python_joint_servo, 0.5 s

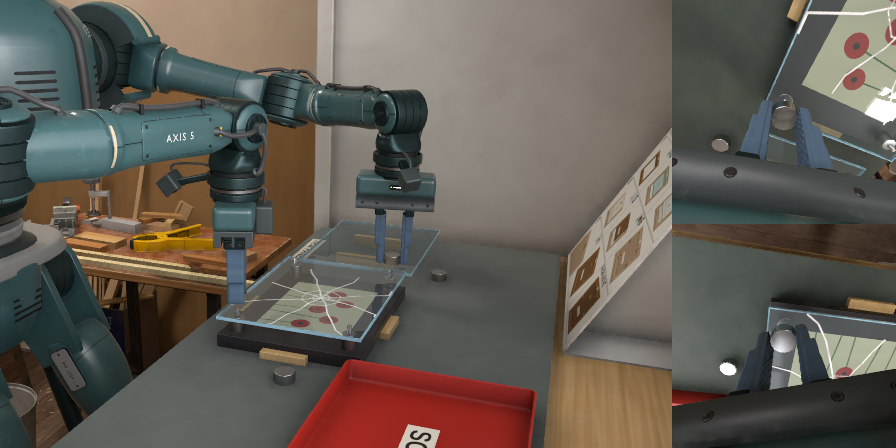R joints 82 31 -89 104 83 -89 -129, 431 -92 87, -1 0 -100, -36 93 1, 24. L joints 77 17 -74 61 73 -95 143, 581 120 86, -1 0 -100, -98 -20 1, 24. Torso joints 417. Base. Camera 810 -882 431, -29 91 -28, 95 31 2
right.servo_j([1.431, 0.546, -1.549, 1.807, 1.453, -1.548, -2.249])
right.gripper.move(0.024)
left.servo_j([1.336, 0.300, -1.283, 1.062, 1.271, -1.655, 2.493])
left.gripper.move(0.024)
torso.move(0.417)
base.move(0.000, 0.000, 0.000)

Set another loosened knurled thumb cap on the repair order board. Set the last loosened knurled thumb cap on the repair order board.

right.servo_j([1.415, 0.602, -1.508, 1.793, 1.449, -1.579, -1.248])
right.gripper.move(0.000)
left.servo_j([1.384, 0.292, -1.327, 0.955, 1.313, -1.629, 1.871])
left.gripper.move(0.000)
